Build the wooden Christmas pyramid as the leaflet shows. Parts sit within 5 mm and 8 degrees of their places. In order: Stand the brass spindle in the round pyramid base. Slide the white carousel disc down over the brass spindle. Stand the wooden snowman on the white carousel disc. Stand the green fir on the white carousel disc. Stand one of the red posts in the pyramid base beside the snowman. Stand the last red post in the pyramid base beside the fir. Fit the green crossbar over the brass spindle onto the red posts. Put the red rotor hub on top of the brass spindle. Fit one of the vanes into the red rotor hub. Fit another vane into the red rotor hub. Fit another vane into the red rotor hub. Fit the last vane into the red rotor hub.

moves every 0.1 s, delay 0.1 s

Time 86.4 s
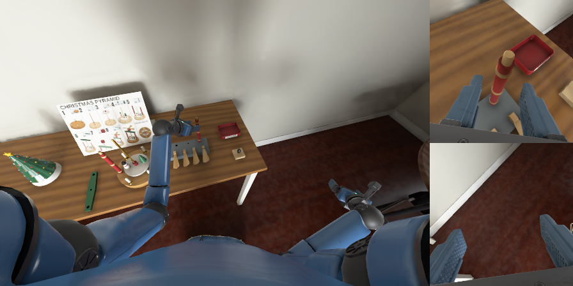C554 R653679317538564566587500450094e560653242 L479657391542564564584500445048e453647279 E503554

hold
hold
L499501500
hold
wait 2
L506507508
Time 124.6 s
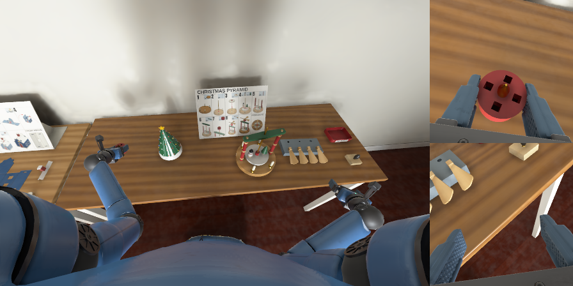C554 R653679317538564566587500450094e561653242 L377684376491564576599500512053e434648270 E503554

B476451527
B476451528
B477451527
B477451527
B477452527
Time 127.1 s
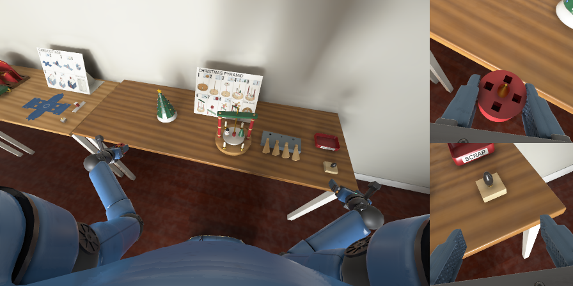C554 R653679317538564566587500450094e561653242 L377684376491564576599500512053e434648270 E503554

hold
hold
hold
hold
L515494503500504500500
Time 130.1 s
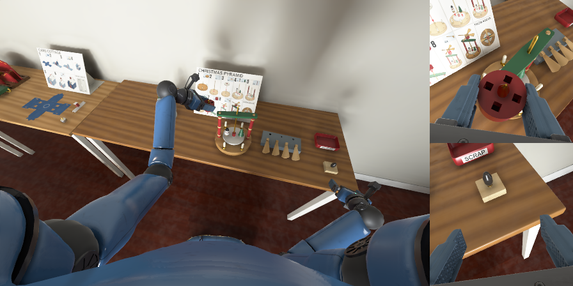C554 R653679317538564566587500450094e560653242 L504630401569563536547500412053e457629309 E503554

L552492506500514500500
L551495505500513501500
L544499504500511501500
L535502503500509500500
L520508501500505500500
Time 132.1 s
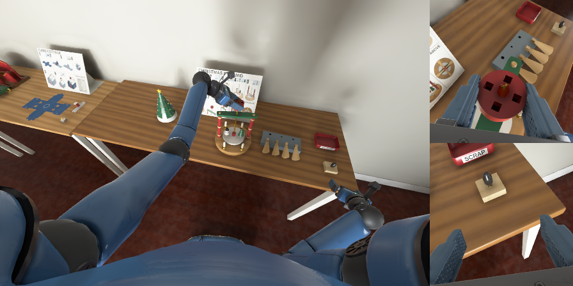C554 R653679317538564566587500450094e560653242 L537633404575564513517500402053e472612321 E503554

L500504500
hold
hold
hold
L500500499500500500512
hold
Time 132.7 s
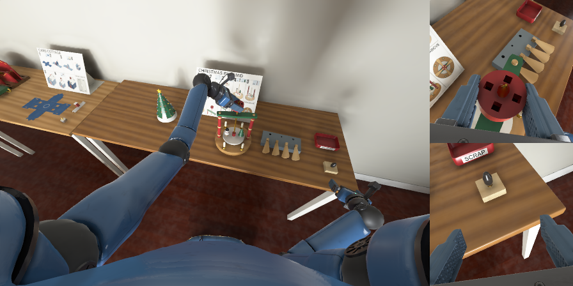C554 R653679317538564566587500450094e560653242 L537635404575564513517500402053e472613320 E503554

hold
hold
hold
hold
R494498514500499500500 L493489499
R487496530500498500477 L487479498
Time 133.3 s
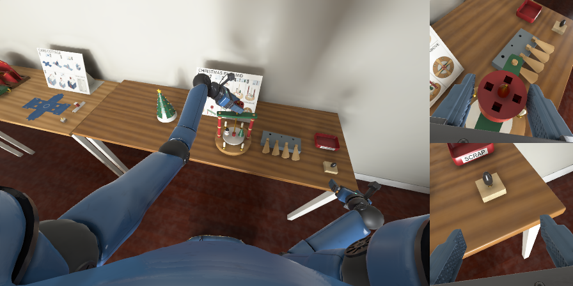C554 R653679317538564566587500450094e560653242 L537635404575564513517500402065e472613320 E503554

R482497541500496500500 L485479496500499500500
R479499546499495500460 L484485494500497500500
R477499548499495501460 L477490488500492500500
R476499548499494501460 L468493482500488500500
R477499548500494500468 L461495477500485500500
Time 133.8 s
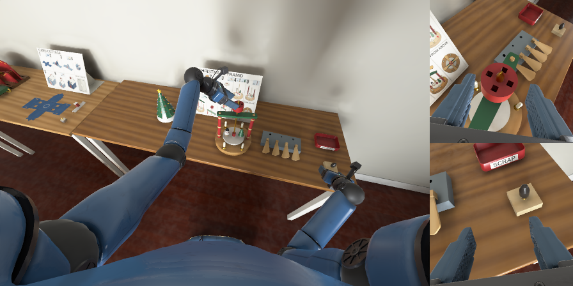C554 R643678339533566568590500456061e565653246 L528626400574564518524500403065e468618317 E503554

R479500549501494499500 L458496474500483500500
R480503549502495499500 L457498473500483500500
R480505549503495499500 L458499473500483500500
R481507549504495499500 L459501475499483499500
R483508547505496499500 L461503476499482499500
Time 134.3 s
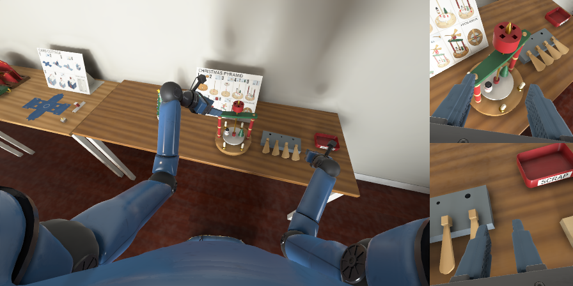C554 R631680367527564572594499466029e571651259 L505624387565564541552501415065e459636300 E503554

R487509538504497499500 L464503477500482500500
R491508526503497499500 L466503477500483500500
R496504512 L466504476500483500500
R499501502 L466504475500483500500
L471503478500488501500
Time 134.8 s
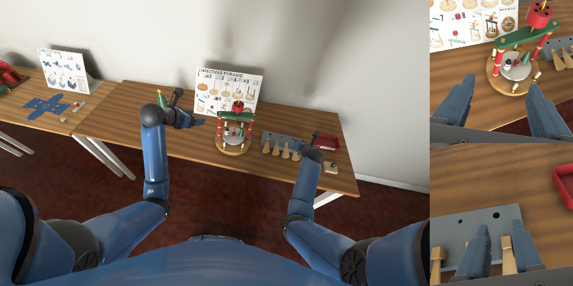C554 R625684385523559577596499471029e574648268 L485626373549564560578500437065e454646283 E503554

L478502483499493501500
L488501492499497500500
hold
L500500501
L501500500
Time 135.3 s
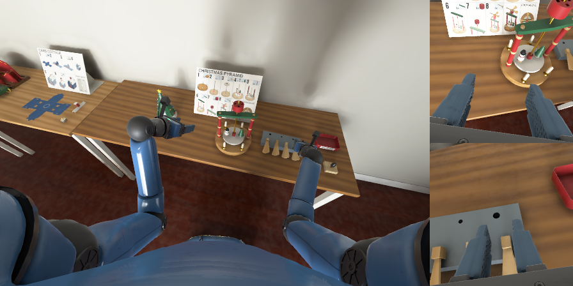C554 R625684385523559577596499471029e574648269 L475627366541564565585500447065e452649275 E503554

hold
hold
hold
R500499500
hold
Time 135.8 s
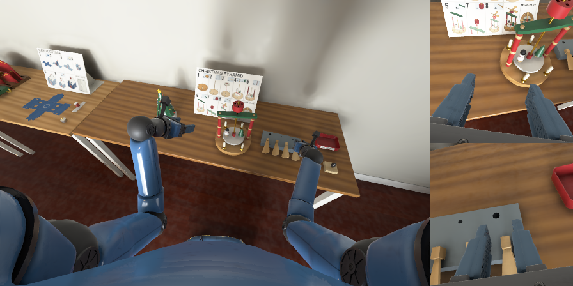C554 R625684385523559577596499471029e574648269 L475627366541564565585500447065e452649275 E503554

hold
hold
R502510502
R503520505
R502520506
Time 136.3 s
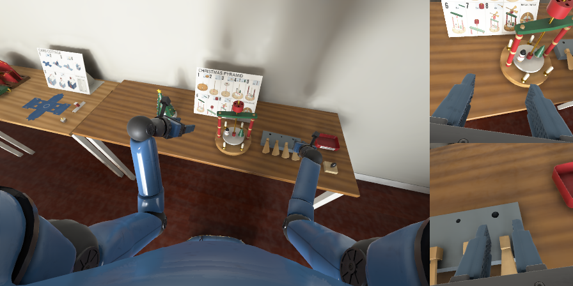C554 R625687386523559577596500471029e574648269 L475627366541564565585500447065e452649275 E503554

R501515505
R501508502
R500502500
hold
R500499499500500500471
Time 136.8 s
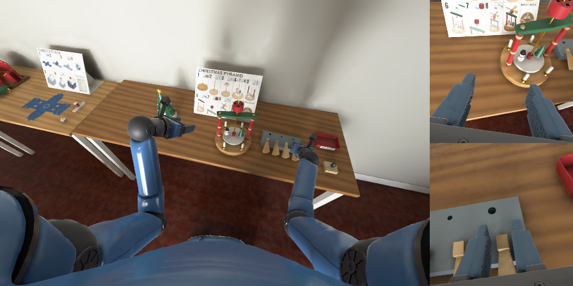C554 R626693387523559577596499471029e576647271 L475627366541564565585500447065e452649275 E503554

hold
R500500500
hold
hold
hold
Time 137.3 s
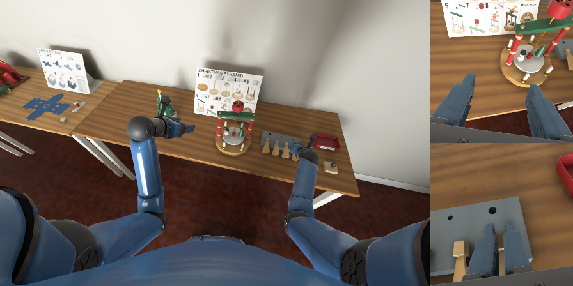C554 R626692387523559577596500471013e576647271 L475627366541564565585500447065e452649275 E503554

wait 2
R500489499
R498478498500499500500
R492475498500496500500
R485476499500492500500
R474471501499485500500
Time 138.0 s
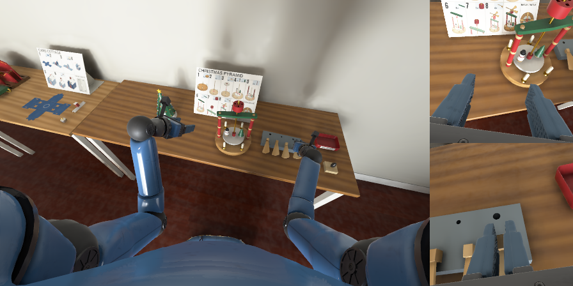C554 R624685386521559578597499474013e575647270 L475627366541564565585500447065e452649275 E503554

R465464503498479501500
R460460505498474501500
R459459507498472500500
R459459510498471500500
R459460511497471500500
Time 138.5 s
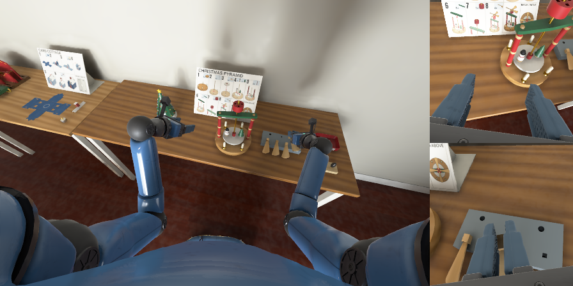C554 R606666388490561578599499513013e576646273 L475627366541564565585500447065e452649275 E503554

R458461512498471500500
R456462512498471500500
R456464511499472500500
R455465511499473500500
R455466510499474500500
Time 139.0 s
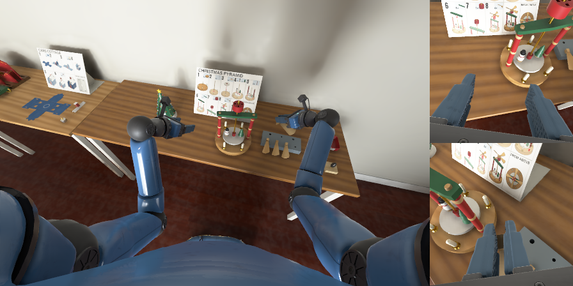C554 R583645394452564560578500562013e581636291 L475627366541564565585500447065e452649275 E503554

R454467510499475500500
R454470509500476500500
R454471509500476500500
R453472508500477501500
R453473508500478501500
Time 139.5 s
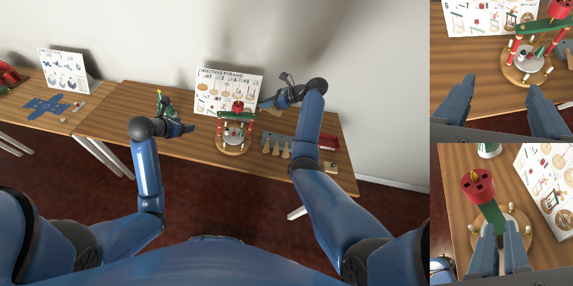C554 R557628400430565530540500591013e579619310 L475627366541564565585500447065e452649275 E503554

R458478506500481500500
R466485505500485500500
R479498502500491500500
R492507501
R499507500
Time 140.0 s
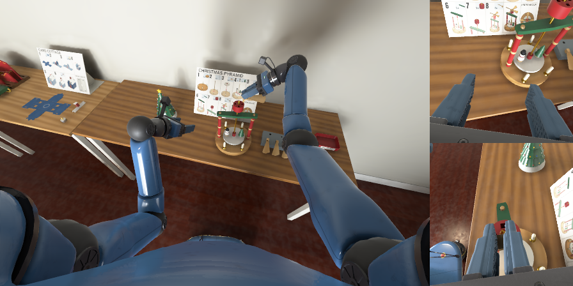C554 R537619403424565506509501600013e572602323 L475627366541564565585500447065e452649275 E503554

R501503499500500501500
hold
hold
hold
R500499500
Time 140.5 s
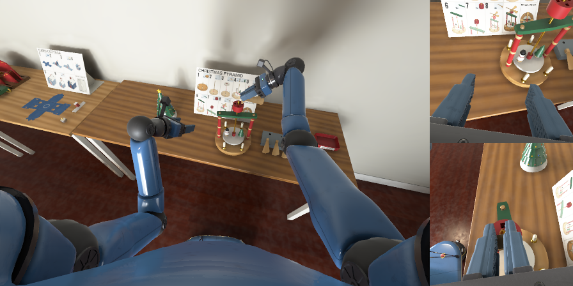C554 R537621403423564506509501600013e571602322 L475627366541564565585500447065e452649275 E503554

hold
R500499501
hold
hold
hold
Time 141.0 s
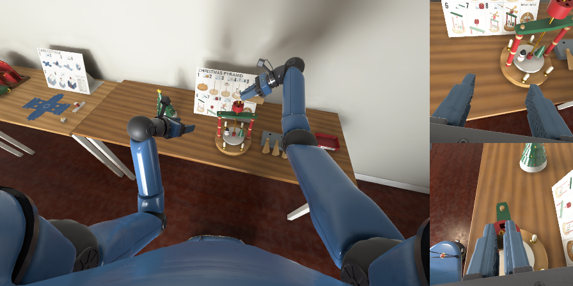C554 R537621403423564506509501600013e571602323 L475627366541564565585500447065e452649275 E503554

R500500499
R500502498
R500503498
R500504499
R500504500
R500505500
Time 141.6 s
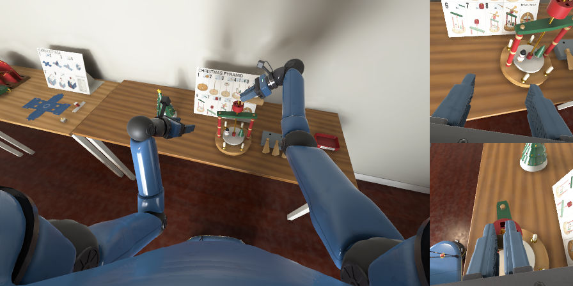C554 R536622403423564506509501600013e571603322 L475627366541564565585500447065e452649275 E503554

R500505500
R500504500
R500504499
R500504499
R500503500
